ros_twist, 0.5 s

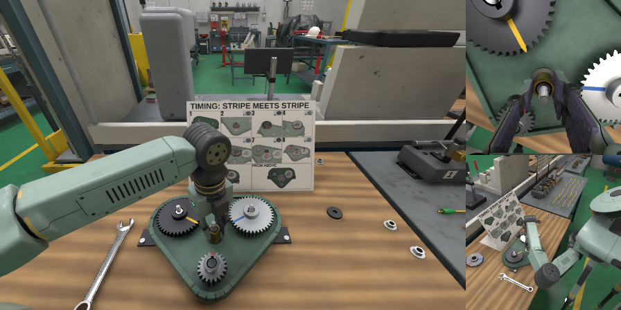R 523 132 52, 0 0 -100, 75 -67 0, 27. Base. Camera 242 19 484, 80 18 -57, 22 -98 0

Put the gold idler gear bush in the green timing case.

twist: {linear: {x: 0.000, y: 0.000, z: 0.000}, angular: {x: 0.00, y: 0.00, z: 0.00}}
gripper: {position: 0.043}
cmd_vel: {linear: {x: 0.000, y: 0.000}, angular: {z: 0.000}}
